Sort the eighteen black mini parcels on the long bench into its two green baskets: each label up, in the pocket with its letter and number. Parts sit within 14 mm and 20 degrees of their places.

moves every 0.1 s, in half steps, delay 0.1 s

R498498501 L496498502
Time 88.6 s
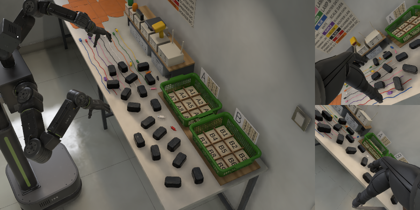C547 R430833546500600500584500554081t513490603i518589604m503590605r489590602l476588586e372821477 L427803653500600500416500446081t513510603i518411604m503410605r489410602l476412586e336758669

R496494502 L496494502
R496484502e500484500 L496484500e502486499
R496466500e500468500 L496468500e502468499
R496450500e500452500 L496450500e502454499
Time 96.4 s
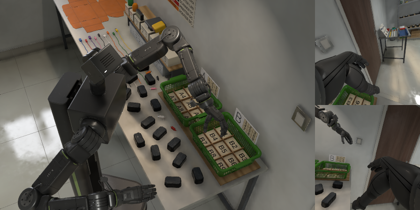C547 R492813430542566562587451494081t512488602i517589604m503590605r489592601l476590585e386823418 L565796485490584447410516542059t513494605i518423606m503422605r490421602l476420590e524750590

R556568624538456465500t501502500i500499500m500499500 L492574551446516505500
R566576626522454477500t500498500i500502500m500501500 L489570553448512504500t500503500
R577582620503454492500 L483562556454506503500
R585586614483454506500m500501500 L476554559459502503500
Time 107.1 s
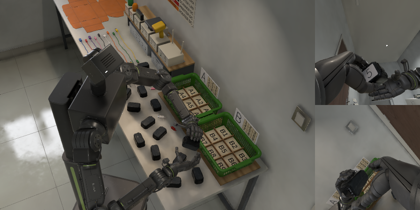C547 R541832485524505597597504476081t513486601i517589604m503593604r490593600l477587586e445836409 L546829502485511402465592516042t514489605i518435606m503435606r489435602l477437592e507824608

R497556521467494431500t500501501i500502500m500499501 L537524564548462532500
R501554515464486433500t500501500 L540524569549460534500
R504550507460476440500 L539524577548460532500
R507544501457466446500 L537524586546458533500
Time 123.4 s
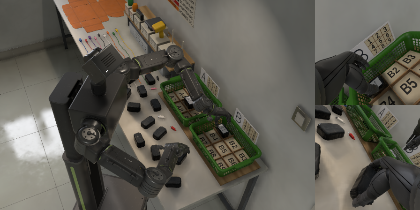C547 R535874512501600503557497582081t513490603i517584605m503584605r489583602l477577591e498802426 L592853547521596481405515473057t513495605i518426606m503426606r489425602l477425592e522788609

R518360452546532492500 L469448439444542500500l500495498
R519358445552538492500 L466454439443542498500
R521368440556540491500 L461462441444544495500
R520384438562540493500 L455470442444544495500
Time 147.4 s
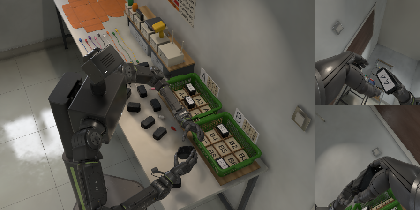C547 R537824478524500597584450479074t512497605i517584605m503583605r489582602l476579590e449822399 L545828503476500403416550521066t513500605i518421606m504421605r490421602l477420590e499829612

R500502513494500474500 L494496496505500522500t500490501i500504501m500503500
R502502517491500464500 L493496495507500530500t500498500i500501500m500501500
R502504521490500454500 L492496493509500540500t500502500
R501506524487498444500 L494494492513500547500
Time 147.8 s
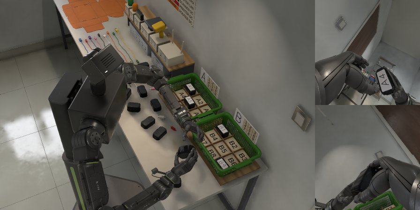C547 R537825481524500597575436481074t512497605i517584605m503583605r489582602l476579590e453825402 L545828502476500403410536523058t513494605i518424606m504423605r490423602l477422590e498828613

R503508528485498440500 L491494491515500555500
R503506528484498438500 L490494489517500559500
R504506525485500445500 L490494489514500558500
R502504521487500453500 L489492488514500554500
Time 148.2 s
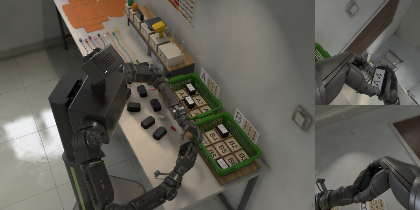C547 R538826485524500597547412489074t512497605i517584605m503583605r489582602l476579590e460828408 L544827500476500403403502524062t513498605i518423606m504423605r490423602l477422590e497828614

R499504516491500464500 L488494481511500544500
R499502512494498474500 L488494472509500531500
L487496466505500518500
L489498465t500499500i500501500m500503500r500503500l500506501
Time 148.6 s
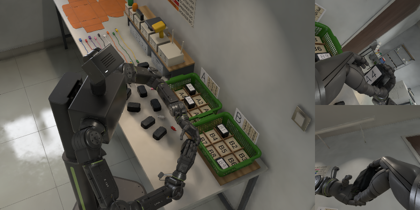C547 R538827488523500597527404494074t512497605i517584605m503583605r489582602l476579590e464830411 L542826497475500403406476524062t513498605i518423606m504423605r490423602l477422590e497833610

L492498475t500493500i500507500m500508500r500508500l500512501
L495498485t500490500i500511500m500512500r500512500l500515501
L495498496t500490500i500511500m500512500r500512500l500513500
Rt499515501i499493501m501496500 Lt500490500i500511500m500512500r500512500l500501500
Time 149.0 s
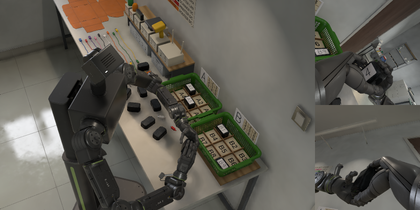C547 R539827488523500597526404494074t513497605i517584605m503583605r490582602l476579590e464830411 L541826492476500403406474524047t513491605i518431606m504432606r490432602l477434592e497836606

R499498503t498505501i500498501m500499500r500499500 L496498502500500500500t500501500i500500499m500501500r499500500l500501500
R500498504t498500500i500501500m500501500r500501500 L496498502t500493499i500502499m500500499r500501500
Rt498499500i500501500m499502500r500502500l500501499 L496498502t500485498i500505499m500502498r500502499
Rt498499500i500501500m500502500r500503500l500502499 Lt501481497i500509499m500505498r501503499
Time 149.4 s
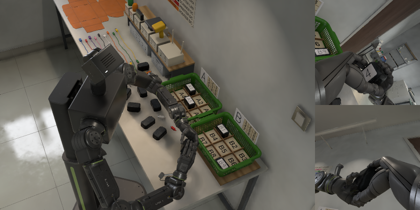C547 R538827488523500597526404494078t514494604i518586605m504584605r490582602l476579590e464830411 L541826493476500403406474523043t513489605i518433605m503434606r489434603l477436592e497836606

Rt498499500i500501500m500503500r500503500l500503499 Lt501483497l500502500
R497500499t499495499i500504499m500506500r500507500l500506497 L497498504t501481497i500511499m500508499
R495500491t499492497i500507496m500508498r500510498l500510494 L501498515
R494500480t499492496i500508495r500508498 L506500533502498499500m500507499r500502500
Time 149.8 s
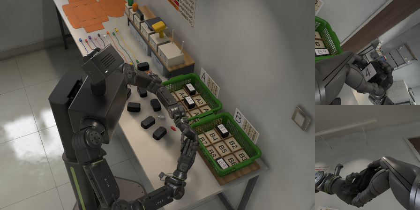C547 R539827488523500597526404494081t513490603i518589604m503588605r490588602l477582589e464830411 L541826493476500403406474524042t513488605i518434605m503434605r490435602l477437592e497835607

R494504476492502506500t500496498i500505497l500507496 L509506558509488495500
R496510479485502514500t500500499i500501499 L511512582516478492500
R498518487474502524500 L510522607526466489500
R502522495466502531500 L511526627531460486500
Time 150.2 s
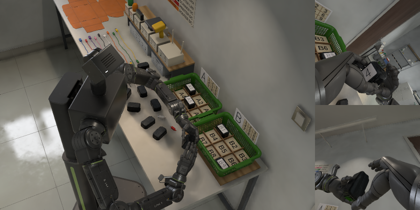C547 R538829485524507597531405499081t513485601i517591603m503593603r489594600l477591584e462826407 L544828504484507402404475514042t513489605i518434605m503435605r490435602l477437592e489832616

R506528499458502537500 L514528641537456485500e408470567
R509530500456502541500 L516528647543454487500e416456565
R509534500455504543500 L519524647551458494500t499481497r500502500l501502500
R506534499455508543500 L523518646558462500500
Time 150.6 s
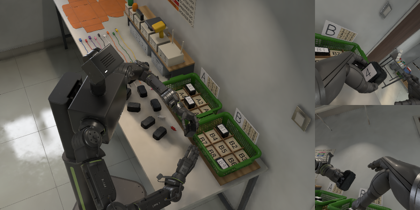C547 R539835484519535592552417521081t513486601i517590604m503593603r490594600l477591584e462817401 L547834529511530405403483484042t513489605i518434605m503435605r490435602l477437592e474824628

R503534501452512542500 L524508640565470509500
R501534502453516540500 L523502634568474515500
R498534501453520540500 L521498629571480520500
R496536500454524537500 L515500627571486524500
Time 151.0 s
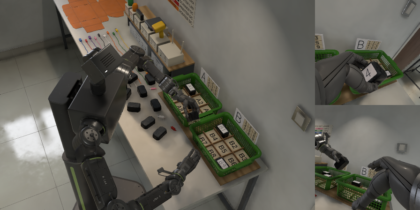C547 R540842484513563577573442536081t513486601i517590604m503593603r490594600l477591584e466804397 L552837554523564427409489461042t513489605i518435605m503435605r490435602l477437592e475803638

R489538501453526535500 L507506633568490524500
R485540501454530533500 L499514642563494522500
R479542499452534529500 L491522649554496517500
R472544498452536525500 L484528650548498516500e437530501
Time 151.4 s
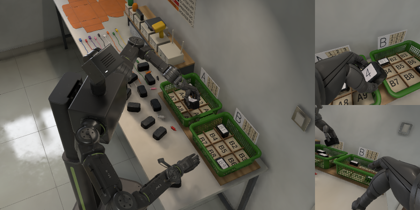C547 R539850484508583555589469534081t513486601i517590604m503593603r490594600l477591584e474790398 L553839579516590459412494453042t513489605i518435605m503435605r490435602l477437592e469802639

R467546497451536523500 L480532650544500511500e432524499
R463548494452538520500 L477536649541502510500e434516498
R462546492455536516500 L475538645538504508500
R461544495458534515500 L473538642533504508500e437532487
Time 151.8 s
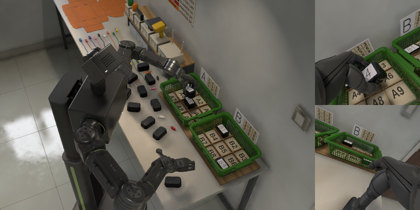C547 R533859482505596527598490518081t513486601i517590604m503593603r490594600l477591584e482787404 L550846605509598482412500453042t513489605i518435605m503435605r490435602l477437592e457806639

R464538496463530512500 L474534625530504505500e446538483
R470532498469526509500 L476530607525502505500e458544479
R476526497477520507500 L480522580518502504500e471530483
R483520497484514504500 L484516557513502503500
